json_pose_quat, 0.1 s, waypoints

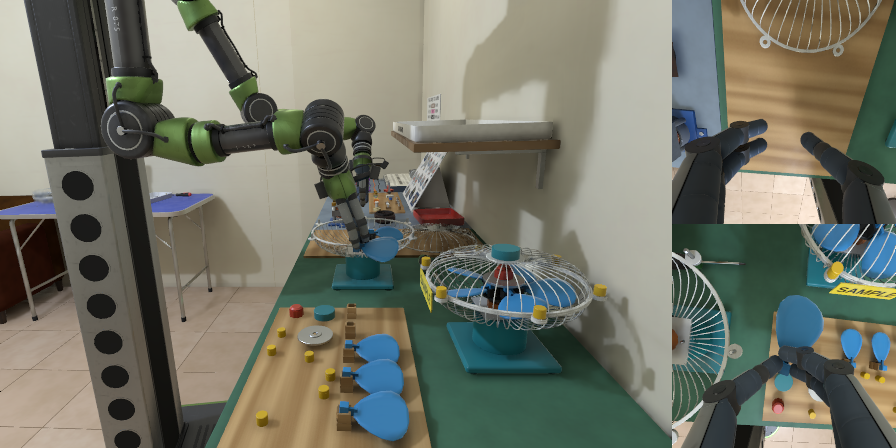R 458 -256 172, 31 -9 -95, 1 -100 10, 0, tips 0 -10 144, 12 3 144, -12 12 147. L 557 266 143, 0 0 -100, -18 -98 0, 36, tips 0 27 146, 12 -26 146, -12 -26 147. Base. Camera 335 -1019 407, 10 96 -25, 99 -11 -3
{"right": {"position": [0.458, -0.256, 0.172], "rotation": [0.047, 0.987, 0.013, 0.154], "gripper": 0.000, "thumb": [0.000, -0.010, 0.144], "index": [0.012, 0.003, 0.144], "middle": [-0.012, 0.012, 0.147]}, "left": {"position": [0.557, 0.266, 0.143], "rotation": [0.002, 0.996, -0.088, -0.002], "gripper": 0.036, "thumb": [0.000, 0.027, 0.146], "index": [0.012, -0.026, 0.146], "middle": [-0.012, -0.026, 0.147]}, "base": [0.000, 0.000, 0.000]}

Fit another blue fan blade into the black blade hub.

{"right": {"position": [0.476, -0.187, 0.192], "rotation": [0.012, 0.983, -0.111, 0.145], "thumb": [0.000, -0.003, 0.141], "index": [0.012, 0.001, 0.143], "middle": [-0.012, 0.002, 0.143]}, "left": {"thumb": [0.000, 0.027, 0.145], "index": [0.012, -0.025, 0.146], "middle": [-0.012, -0.025, 0.147]}}
